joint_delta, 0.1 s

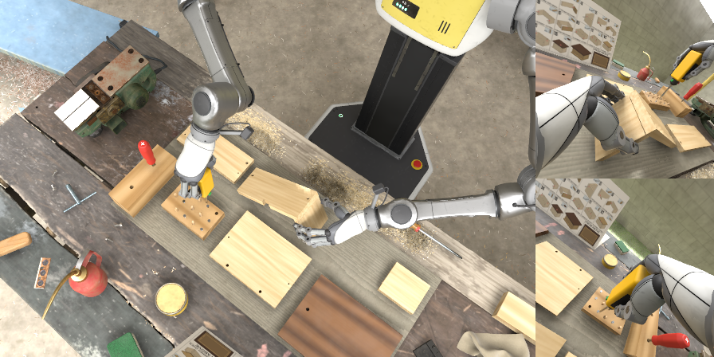R joints 74 56 -88 102 46 -54 75, 734 -196 1008, 0 0 -100, 100 9 0, 35, tips 14 25 134, 25 76 135, 7 76 135, -11 46 60. L joints 26 42 -62 93 -24 -5 142, 597 40 889, 3 -89 -45, -100 -3 -1, 83, tips 10 0 134, 26 -99 136, 7 -100 135, -11 -101 131. Torso joints 811. Base. Camera 999 182 2055, -33 -23 -92, -61 79 2

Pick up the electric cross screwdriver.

R501501500501500499500485t503543482i497475492m499478492r500500500 L499500501500499500500486t496453494i499525499m499514499r500508500 B500500500
